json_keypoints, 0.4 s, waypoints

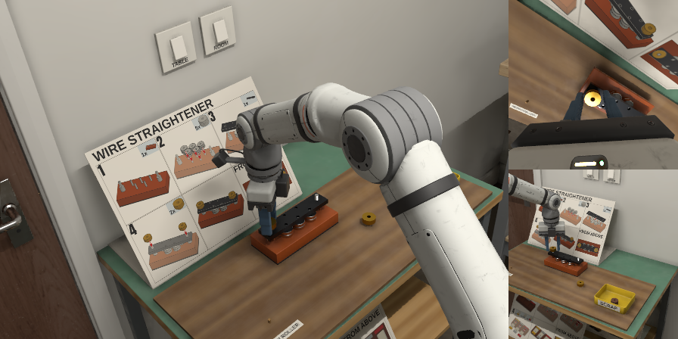R 598 -339 86, 1 0 -100, 27 -96 0, 37. Camera 147 405 825, 44 -69 -57, -88 -47 -10
{"arm": {"points": [596.7, -338.7, 206.0, 590.3, -311.3, 85.9, 605.7, -366.0, 86.1]}}

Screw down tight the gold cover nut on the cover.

{"arm": {"points": [597.3, -339.8, 206.3, 572.3, -327.3, 86.2, 624.2, -350.4, 86.4]}}
